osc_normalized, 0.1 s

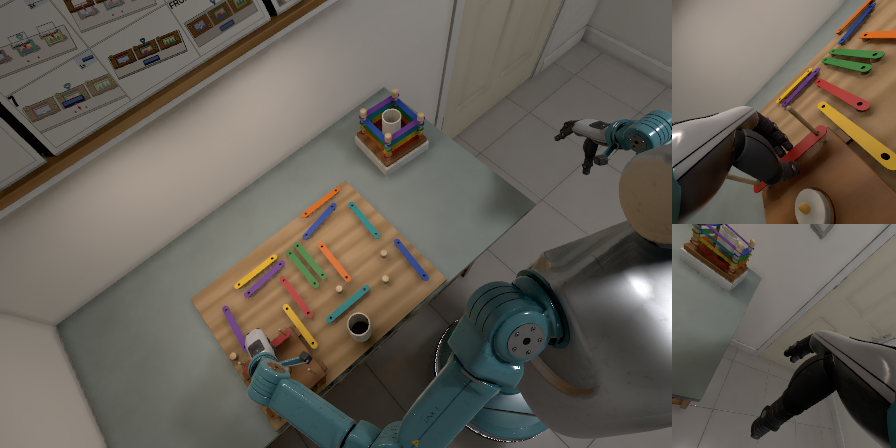R 414 -227 168, 0 0 -100, 100 0 0, 96, tips 15 -12 123, 21 106 124, 4 106 125. L 233 683 59, 4 2 -100, -93 -36 -5, 18, tips 15 -30 124, 21 -63 125, 4 -63 125. Base. Camera -4 452 1070, 45 -4 -89, -31 -94 -12

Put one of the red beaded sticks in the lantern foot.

[0.000, 0.000, 0.000, 0.000, 0.000, 0.000, -1.00, 0.000, 0.000, 0.000, 0.000, 0.000, 0.000, 0.000, 0.000, 0.000, 0.015, -0.011, 0.116, 0.002, -0.001, 0.037, 0.53, -0.001, 0.006, -0.001, 0.000, 0.000, 0.000, 0.000, 0.000, 0.000, 0.000, 0.000, 0.000]
